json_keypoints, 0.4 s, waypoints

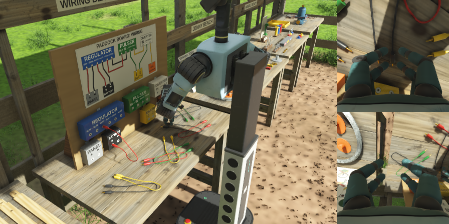R 297 -401 238, 7 2 -100, -17 99 0, 36, tips 19 -26 131, 19 26 131, -19 26 131, -19 -26 131. L 380 -40 50, 1 0 -100, -40 92 0, 20, tips 19 19 130, 19 -17 130, -19 -17 130, -19 17 130. Base. Camera -492 1227 992, 50 -72 -49, -83 -56 -2
{"right": {"points": [288.1, -402.8, 358.2, 301.4, -428.5, 238.4, 291.7, -373.4, 238.6], "thumb": [18.6, -26.1, 130.9], "index": [18.6, 26.1, 130.9], "middle": [-18.6, 26.0, 130.9], "ring": [-18.6, -25.9, 131.0]}, "left": {"points": [379.3, -40.4, 170.2, 372.1, -22.0, 50.1, 388.0, -58.7, 50.2], "thumb": [18.6, 19.0, 129.9], "index": [18.6, -17.2, 129.5], "middle": [-18.6, -17.0, 129.6], "ring": [-18.6, 17.0, 129.5]}, "base": [0.0, 0.0, 0.000]}

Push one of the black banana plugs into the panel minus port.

{"right": {"points": [288.2, -403.3, 357.9, 301.5, -429.2, 238.2, 291.8, -373.6, 238.3], "thumb": [18.6, -26.4, 131.0], "index": [18.6, 26.5, 131.0], "middle": [-18.6, 26.5, 131.1], "ring": [-18.6, -26.3, 131.1]}, "left": {"points": [379.6, -40.7, 137.5, 375.7, -31.1, 17.5, 384.7, -49.9, 17.5], "thumb": [18.6, 8.3, 126.9], "index": [18.6, -2.5, 124.7], "middle": [-18.6, -1.4, 124.6], "ring": [-18.6, 2.5, 124.7]}, "base": [0.2, 0.0, 0.000]}
